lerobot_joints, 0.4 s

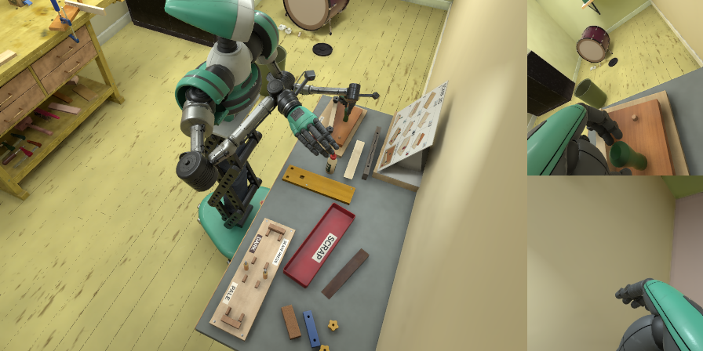R joints 83 66 -56 134 -163 103 -79, 479 -297 610, 81 -14 -57, 32 -71 63, 96, tips 15 -12 123, 21 106 124, 4 106 125, -13 107 122, -28 104 102. L joints 15 13 1 91 -26 -114 95, 416 396 118, 1 0 -100, 32 -95 0, 38, tips 15 -20 124, 23 -73 126, 6 -73 125, -10 -40 66, -21 -39 60. Torso joints 453. Base. Camera 593 -984 1375, -25 54 -81, 91 42 0
{"right_j1.pos": 83.3, "right_j2.pos": 66.3, "right_j3.pos": -56.1, "right_j4.pos": 133.5, "right_j5.pos": -162.6, "right_j6.pos": 103.5, "right_j7.pos": -79.2, "right_grip.pos": 100, "right_thumb_x.pos": 15.0, "right_thumb_y.pos": -12.0, "right_thumb_z.pos": 123.1, "right_index_x.pos": 21.1, "right_index_y.pos": 105.7, "right_index_z.pos": 124.2, "right_middle_x.pos": 4.0, "right_middle_y.pos": 106.3, "right_middle_z.pos": 125.3, "right_ring_x.pos": -12.5, "right_ring_y.pos": 106.7, "right_ring_z.pos": 121.6, "right_little_x.pos": -28.1, "right_little_y.pos": 104.4, "right_little_z.pos": 102.2, "left_j1.pos": 14.7, "left_j2.pos": 12.5, "left_j3.pos": 0.5, "left_j4.pos": 91.3, "left_j5.pos": -26.1, "left_j6.pos": -113.7, "left_j7.pos": 95.2, "left_grip.pos": 39, "left_thumb_x.pos": 14.8, "left_thumb_y.pos": -20.5, "left_thumb_z.pos": 124.5, "left_index_x.pos": 23.5, "left_index_y.pos": -73.4, "left_index_z.pos": 125.5, "left_middle_x.pos": 5.8, "left_middle_y.pos": -73.3, "left_middle_z.pos": 124.9, "left_ring_x.pos": -9.8, "left_ring_y.pos": -40.4, "left_ring_z.pos": 65.8, "left_little_x.pos": -21.4, "left_little_y.pos": -38.7, "left_little_z.pos": 59.7, "t1.pos": 452.8, "forward.pos": 0.0, "left.pos": 0.0, "turn_left.pos": 0.0}

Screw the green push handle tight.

{"right_j1.pos": 83.3, "right_j2.pos": 66.3, "right_j3.pos": -56.1, "right_j4.pos": 133.5, "right_j5.pos": -162.6, "right_j6.pos": 103.5, "right_j7.pos": -79.2, "right_grip.pos": 100, "right_thumb_x.pos": 14.9, "right_thumb_y.pos": -12.0, "right_thumb_z.pos": 123.1, "right_index_x.pos": 21.1, "right_index_y.pos": 105.6, "right_index_z.pos": 124.3, "right_middle_x.pos": 3.9, "right_middle_y.pos": 106.3, "right_middle_z.pos": 125.3, "right_ring_x.pos": -12.6, "right_ring_y.pos": 106.7, "right_ring_z.pos": 121.6, "right_little_x.pos": -28.2, "right_little_y.pos": 104.3, "right_little_z.pos": 102.2, "left_j1.pos": 11.7, "left_j2.pos": 14.3, "left_j3.pos": -0.5, "left_j4.pos": 95.2, "left_j5.pos": -24.1, "left_j6.pos": -110.5, "left_j7.pos": 90.0, "left_grip.pos": 13, "left_thumb_x.pos": 14.9, "left_thumb_y.pos": -33.9, "left_thumb_z.pos": 124.5, "left_index_x.pos": 23.5, "left_index_y.pos": -59.4, "left_index_z.pos": 125.6, "left_middle_x.pos": 6.8, "left_middle_y.pos": -61.0, "left_middle_z.pos": 125.0, "left_ring_x.pos": -9.8, "left_ring_y.pos": -40.3, "left_ring_z.pos": 65.6, "left_little_x.pos": -21.2, "left_little_y.pos": -38.7, "left_little_z.pos": 59.7, "t1.pos": 452.8, "forward.pos": 0.0, "left.pos": 0.1, "turn_left.pos": 0.0}
